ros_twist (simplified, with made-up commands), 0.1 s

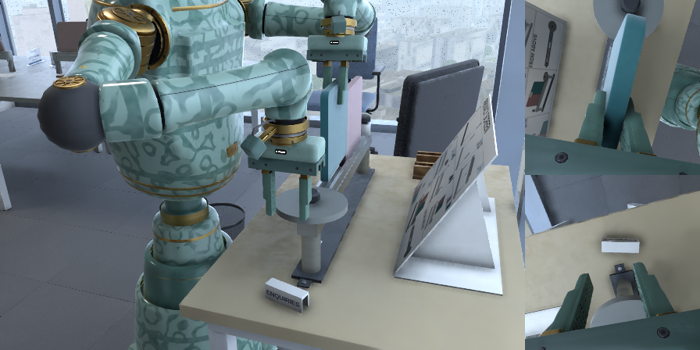R 402 -327 200, -1 0 -100, -100 2 1, 46. L 406 -41 312, 1 -25 -97, -100 -1 -1, 16. Base. Camera 644 -1009 559, -35 85 -38, 93 37 -4

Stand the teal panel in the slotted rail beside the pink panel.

right_twist: {linear: {x: 0.000, y: 0.000, z: 0.000}, angular: {x: 0.00, y: 0.00, z: 0.00}}
right_gripper: {position: 0.046}
left_twist: {linear: {x: 0.000, y: 0.000, z: 0.000}, angular: {x: 0.02, y: 0.02, z: 0.00}}
left_gripper: {position: 0.000}
cmd_vel: {linear: {x: 0.000, y: 0.000}, angular: {z: 0.00}}
